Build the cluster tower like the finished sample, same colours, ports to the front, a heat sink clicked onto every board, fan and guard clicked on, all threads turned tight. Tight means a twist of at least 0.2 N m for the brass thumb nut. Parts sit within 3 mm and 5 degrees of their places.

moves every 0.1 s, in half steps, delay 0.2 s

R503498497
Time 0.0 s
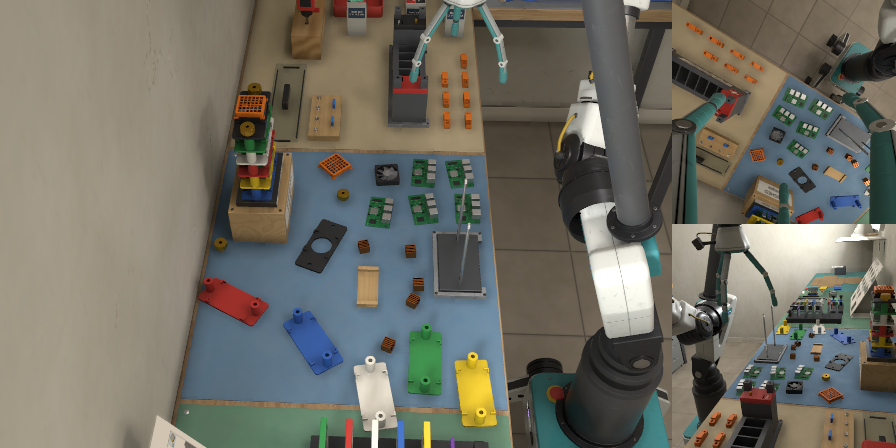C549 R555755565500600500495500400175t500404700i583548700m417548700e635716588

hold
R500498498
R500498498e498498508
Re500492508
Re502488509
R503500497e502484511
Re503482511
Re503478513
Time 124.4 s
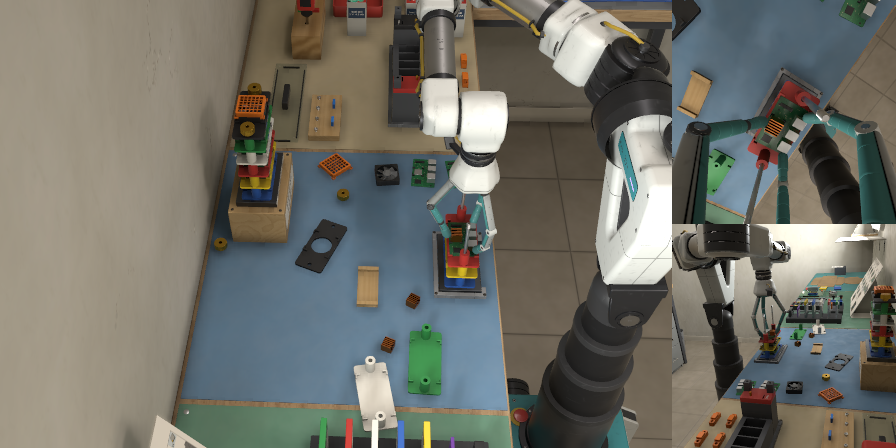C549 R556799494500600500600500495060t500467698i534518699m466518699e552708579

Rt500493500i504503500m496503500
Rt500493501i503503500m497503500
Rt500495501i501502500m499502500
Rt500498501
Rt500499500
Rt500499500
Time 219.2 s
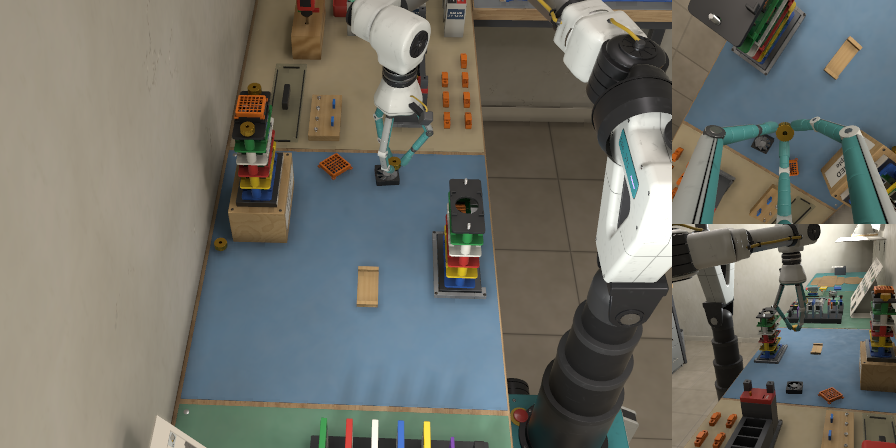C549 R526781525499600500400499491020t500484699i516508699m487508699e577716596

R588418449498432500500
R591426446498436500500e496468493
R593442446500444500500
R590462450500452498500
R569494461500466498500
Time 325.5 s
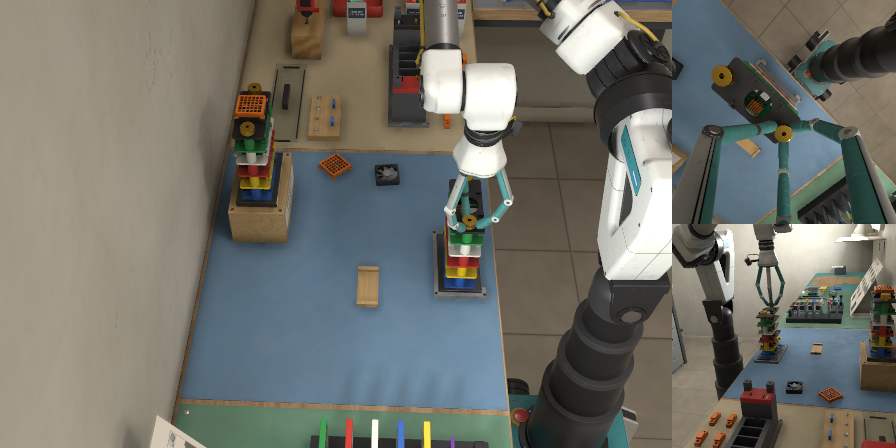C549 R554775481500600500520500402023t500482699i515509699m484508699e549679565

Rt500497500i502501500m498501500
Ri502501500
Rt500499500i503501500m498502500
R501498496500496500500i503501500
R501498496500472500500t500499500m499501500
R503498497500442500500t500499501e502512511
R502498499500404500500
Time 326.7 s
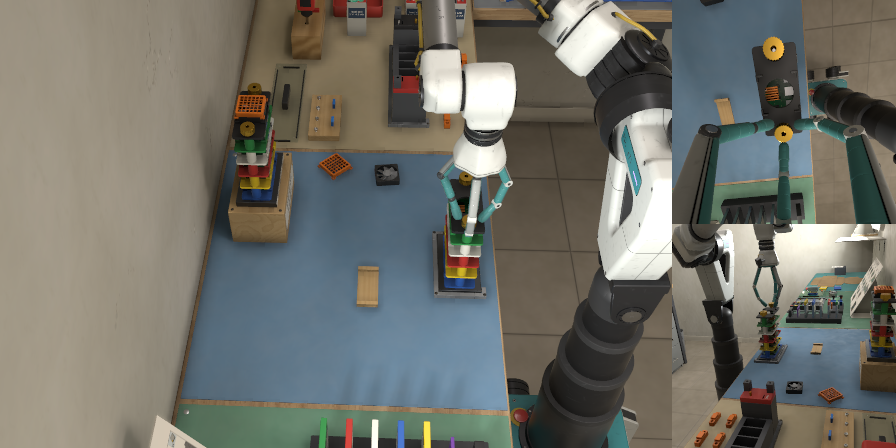C549 R554775481500600500583500444032t500477700i519512699m481511700e548683566

R501498496500354502500
R500498498500354502500
R502498499500356500500e499530512
R502500499502356500500
R503498497500356500500
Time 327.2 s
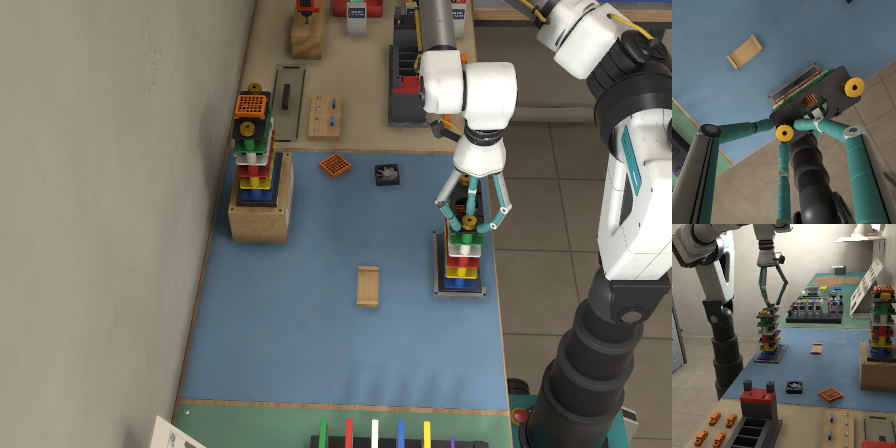C549 R554774480500600499589500546032t500477700i519512699m481511700e546689567

R503500497500354500500e498530510
R500498498500354500500
R502498499500354502500
R503498497500356500500e498528508
R503498497500356500500
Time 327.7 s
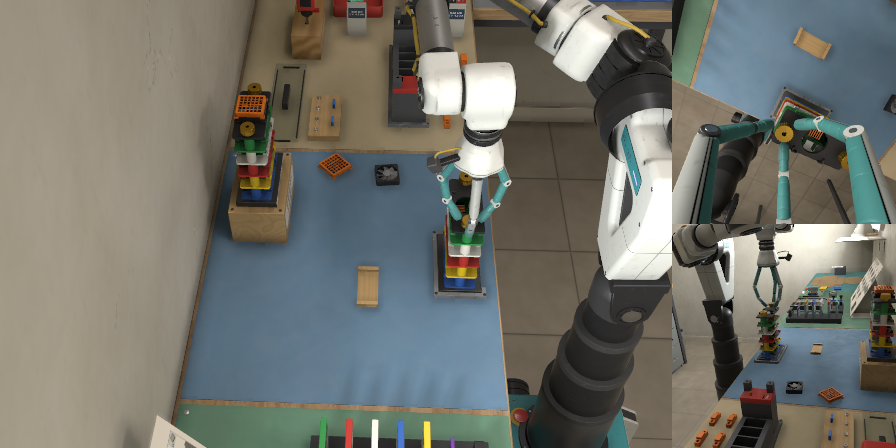C549 R554775481500600500503500600032t500477700i519512699m481511700e544695568

R502498499500354500500e502524509
R500498498500354500500
R502498499500354500500
R503498497500356500500e499524504
R503500497500356500500
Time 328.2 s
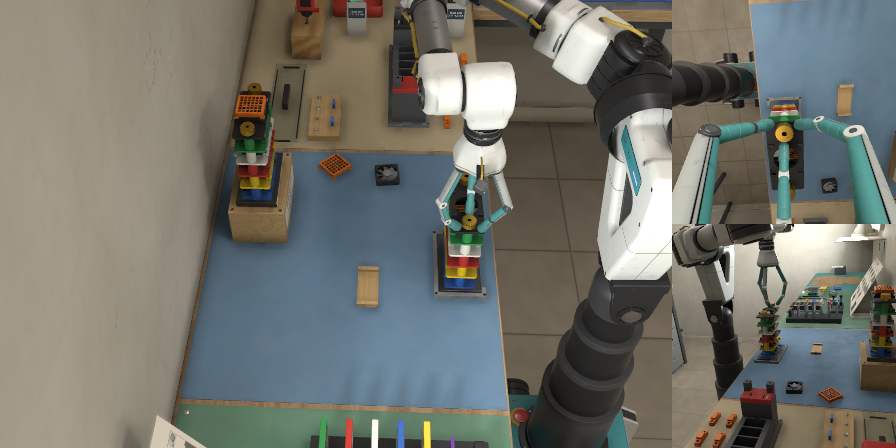C549 R554775481500600500414500551032t500477700i519512699m481511700e543700568

R503498497500354500500
R503500497500354500500e501522506
R501498496500354500500
R500498498500356500500
R502498499500362500500t500503500i499499501m503499500e502522507
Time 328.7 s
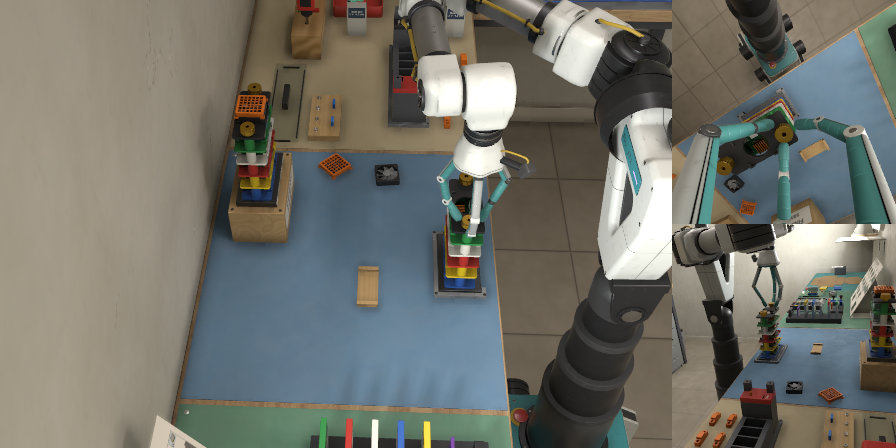C549 R554775480500600500414500449032t500477700i519512699m481511700e541705567

R503498497500402500500t500506500i497498501m504498500
Rt500506500i496497500m504498500
Ri495497500m503498500
R503498497500496502500t500504498i495497498m505497498
Rt500506497i493496497m508495497
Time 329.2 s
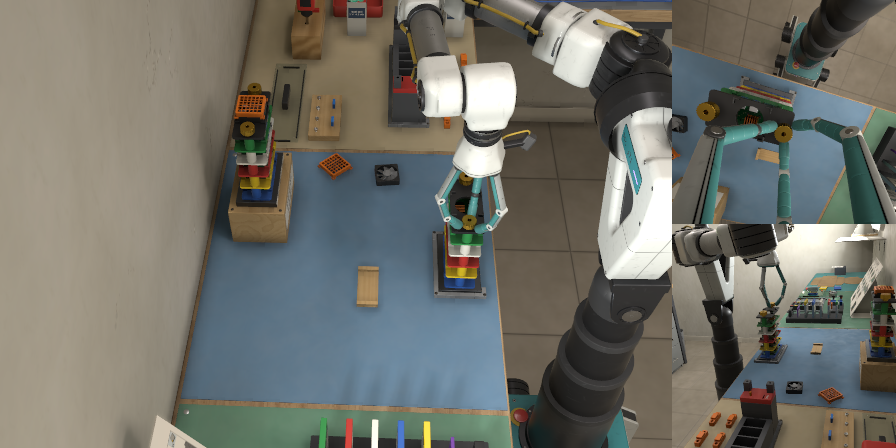C549 R554775481501600500471500404024t500482700i516509700m484509700e540708567

R502498499500504500500t500507498m508495497
R500498498500530500500t500508498i493495497m509495497
R500498498500560500500
R503498497500596500500i492495497m509494497e510486509
R503498497500622500500i491496497m508493497
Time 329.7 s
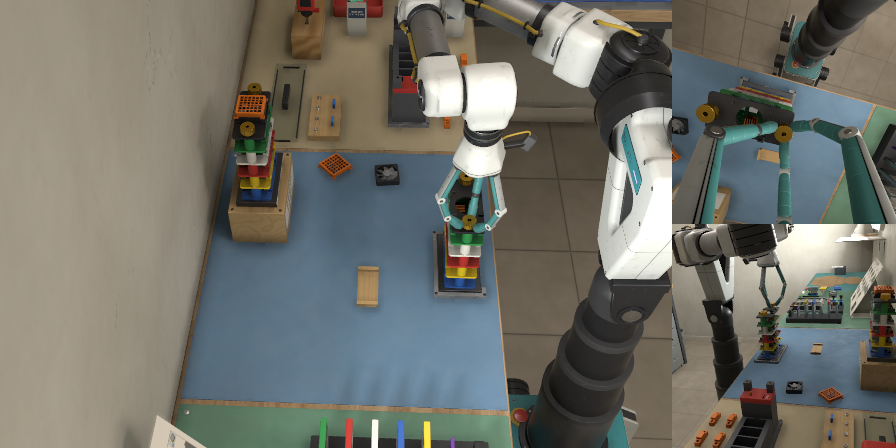C549 R554775481500600500464500407020t500484699i515508699m486509699e541708567

R503498497500638500500
R503498497500644500500e512480511
R503498497500644500500
R503498497500644500500i491496497m508492497
R503498497500644500500e512482511
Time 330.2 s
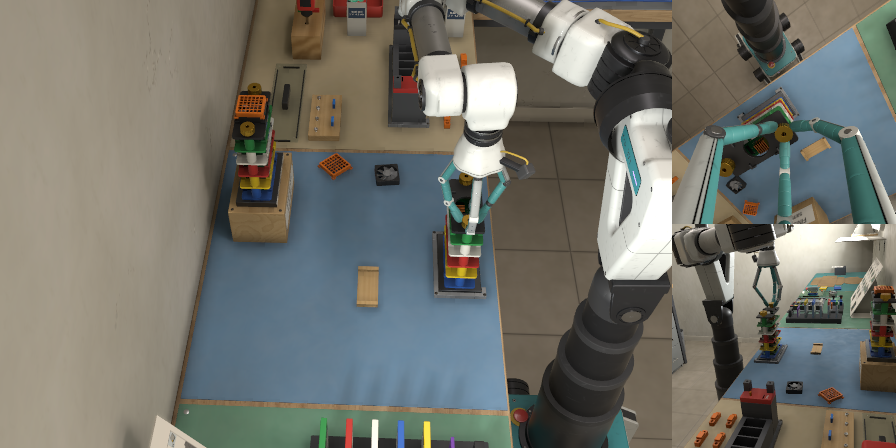C549 R554775481500600500404500471020t500484699i515508699m486510699e541705568

R502498499500646500500t500508497i491495497m509491496
R503498497500646500500i490495497e514476512
R503498497500646500500m510491496
R503496497500646500500t500508498m510490496
R503498497500646500500i489494496e512480509
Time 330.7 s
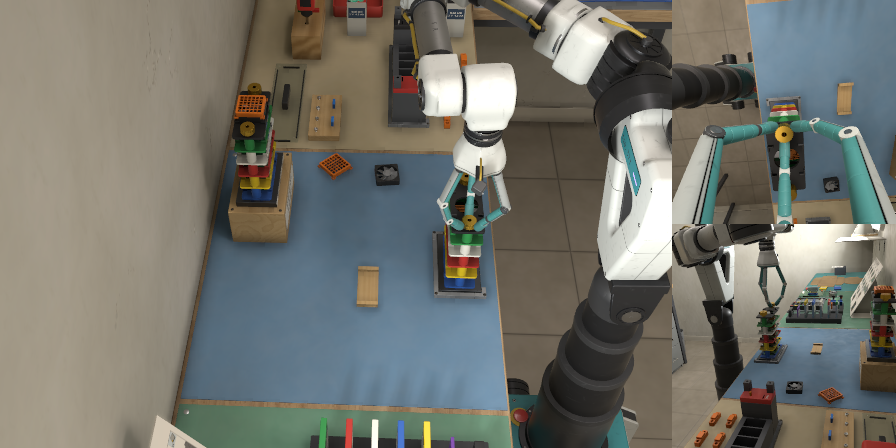C549 R554775481500600500428500570020t500484699i514509699m486509699e542700568

R503498497500644500500
R503498497500644500500t500509497i488493495m512489495e514474510
R503498497500644500500m511489495
R503498497500646500500
R503498497500646500500e515474506
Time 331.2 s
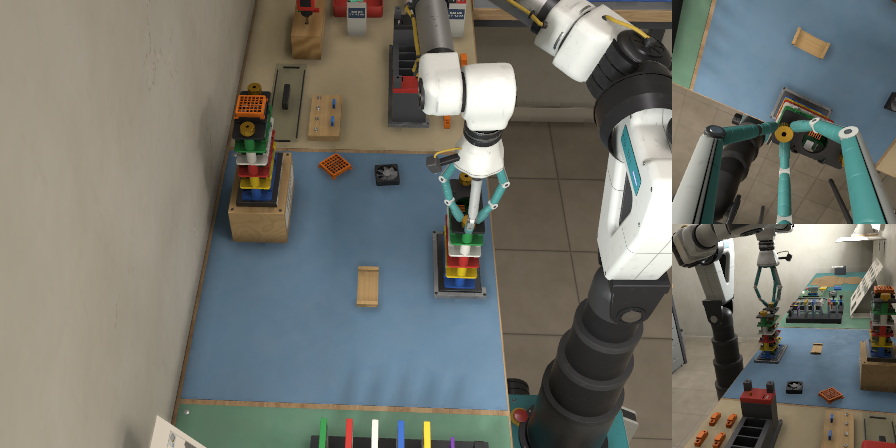C549 R554775481500600500526500597020t500484699i514508699m486509699e544695568

R503498497500646500500
R503496497500644500500
R503496497500644500500e516474504
R501498496500646500500
R501498496502646500500
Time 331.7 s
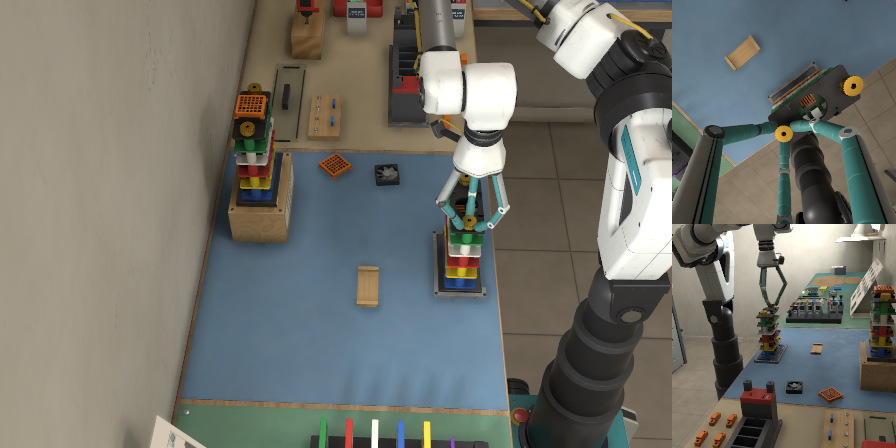C549 R554775481500600499597500524020t500484699i514508699m486509699e545689567

R501498496502646500500e512472501
R501496496500644500500
R501496496500646500500
R503498497500638500500e517472504
R503498497500598500500
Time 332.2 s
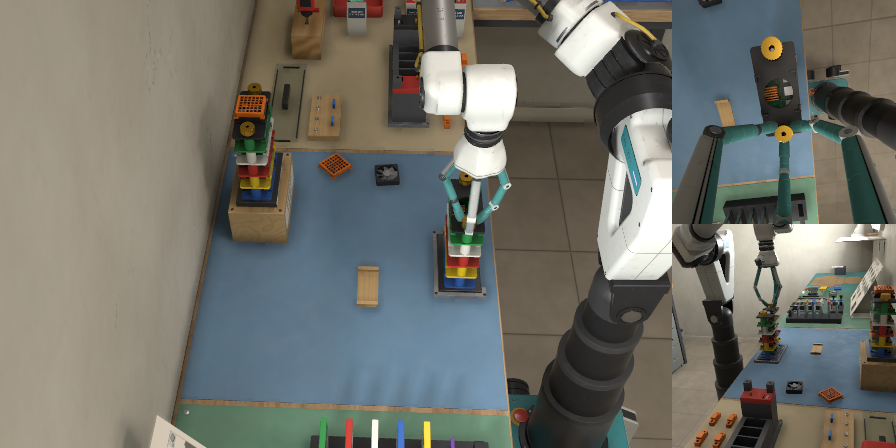C549 R554775481500600500568500427020t500484699i514508699m486509699e547683566

R502496499500552500500
R502496499
Rt500511497i489495497m511489495
hold
hold
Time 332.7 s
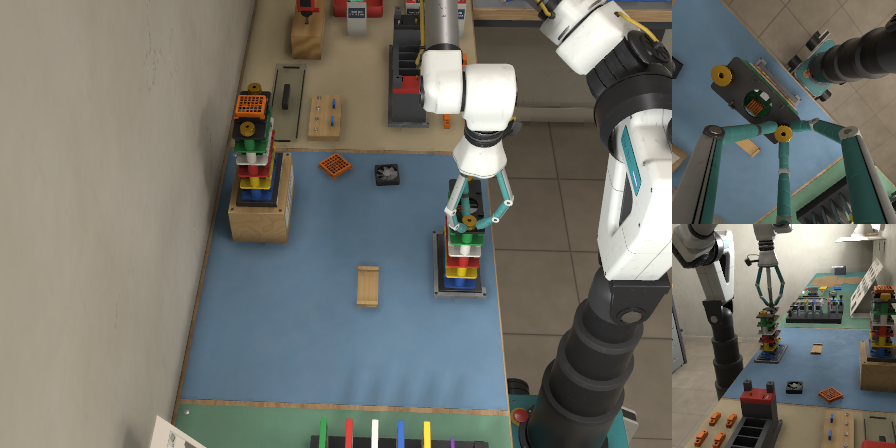C549 R554775480500600500520500402020t500483699i514508698m486508699e549679565

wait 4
Rt500505499i495497498m506495498
Rt500499500i500499500m500500501
Ri501500500m499500500
Rt500499500i501501500m499500500
Rt500498500i502501500m498501499
Rt500497500i502501500
Ri502501500m498501500
Rt500498500i502502500m498501500
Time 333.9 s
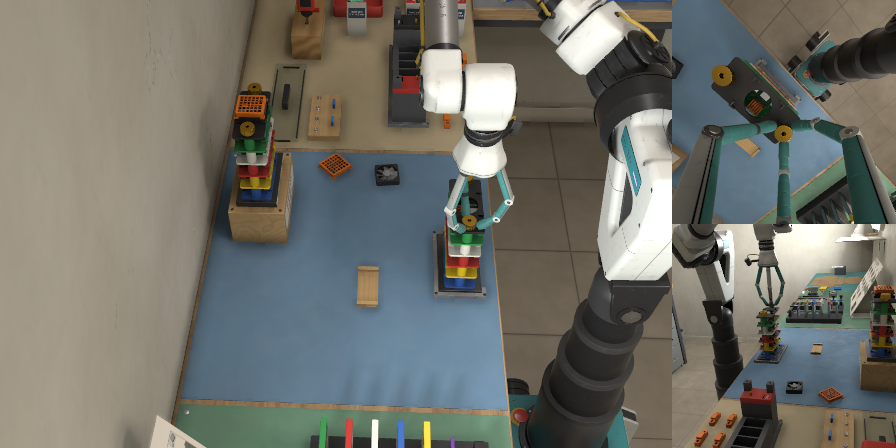C549 R554775481500600500521500402025t500481699i516509699m484509699e549679565

Ri502501500m498501500
Rt500499500i502501500
R502498499500484500500
R502498499500458500500
R502498499500422500500
R500498498500390500500e496528509
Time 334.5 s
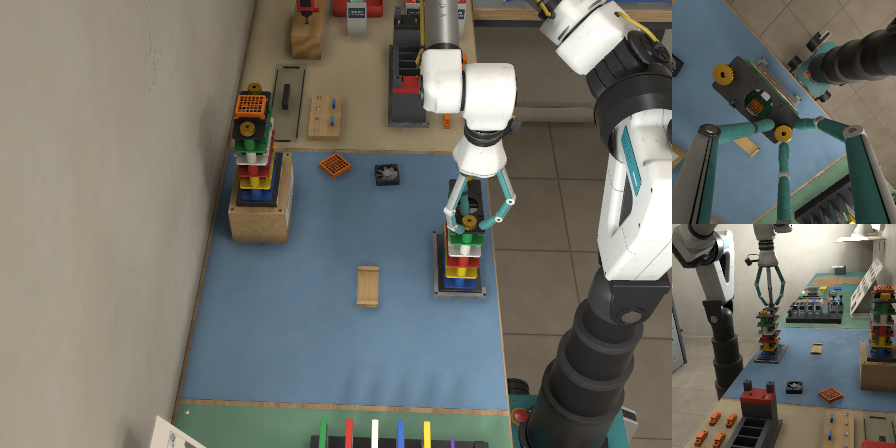C549 R554775481500600500525500403032t500478699i520511699m481511699e549679565

R501498496500370500500
R503498497500360500500
R503498497500356502500e497532514
R502498499500354502500
R502498499500354502500
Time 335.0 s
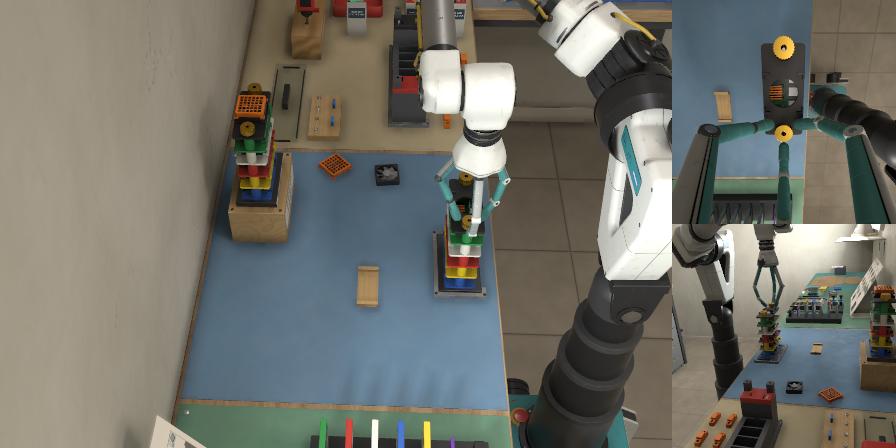C549 R554775481500600500589500454032t500477699i520511699m481511699e547684567

R503498497502356500500e494530509
R503498497500356500500
R501498496500356500500e498526508
R501498496500356500500
R502500499500356502500
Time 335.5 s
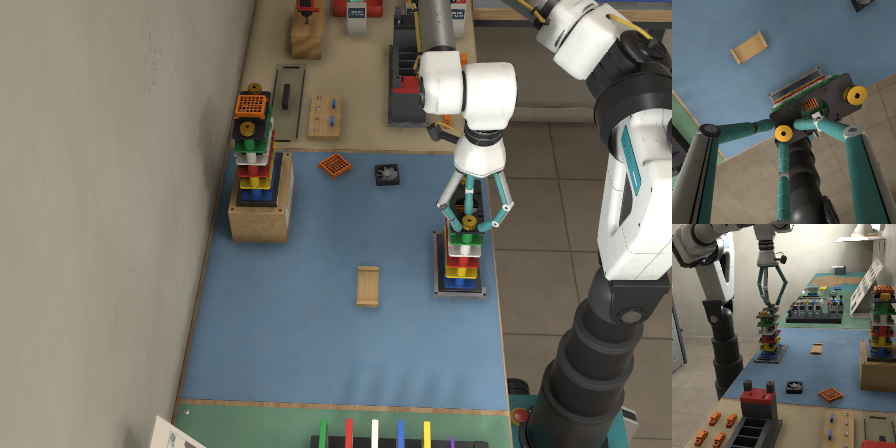C549 R554775481500600500583500555032t500477699i520511699m481511699e545690567

R502500499500354502500e502526511
R502500499500354500500
R502498499500354500500
R503498497500356500500
R501498496500356500500e499526506
